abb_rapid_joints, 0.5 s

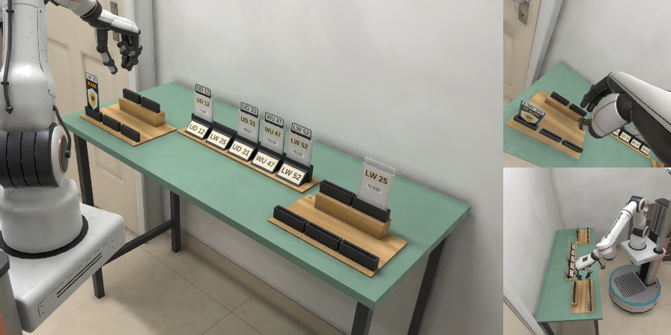R joints -30 23 91 -59 53 61, 696 256 210, 7 -3 -100, 95 -32 7, 25, tips 21 43 176, 33 89 178, 9 89 178, -14 57 93, -30 56 84. Torso joints 492. Base. Camera -580 -690 770, 81 32 -50, 39 -92 5
MoveAbsJ [-30.4,22.6,91.5,-58.5,53.4,60.9], vmax, fine, tool0;
g_MoveTo 24.9;
Set_thumb [21.2,43.3,176.1];
Set_index [33.3,89.5,178.4];
Set_middle [9.2,89.4,177.9];
Set_ring [-13.7,57.0,93.5];
Set_little [-30.0,55.6,84.4];
Set_torso [491.6];
Set_base [0.0,0.0,0.0];

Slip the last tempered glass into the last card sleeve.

MoveAbsJ [-38.6,34.3,76.1,-60.5,62.5,61.9], vmax, fine, tool0;
g_MoveTo 24.6;
Set_index [32.9,90.3,178.1];
Set_middle [9.2,89.6,178.0];
Set_ring [-13.8,57.0,93.6];
Set_little [-30.0,54.9,83.8];
Set_base [0.0,-0.1,0.0];
